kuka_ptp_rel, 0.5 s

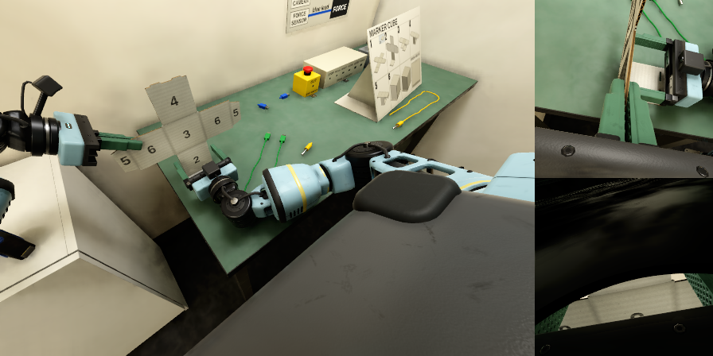R joints 83 36 -85 104 -40 -70 -80, 636 -149 823, 100 1 2, -1 100 -1, 99. L joints 98 8 -42 60 -91 77 -54, 650 -36 926, 1 -82 -58, -100 0 -1, 2. Torso joints 336. Base. Camera 196 -47 1231, 50 -39 -77, -62 -78 0

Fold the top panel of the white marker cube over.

R: PTP_REL {A1 -0.78, A2 2.09, A3 1.32, A4 4.88, A5 4.60, A6 -1.50, A7 -1.04}
R: GRIP(110.0)
L: PTP_REL {A1 -0.02, A2 0.02, A3 0.00, A4 0.09, A5 -0.02, A6 -0.01, A7 0.06}
L: GRIP(0.3)
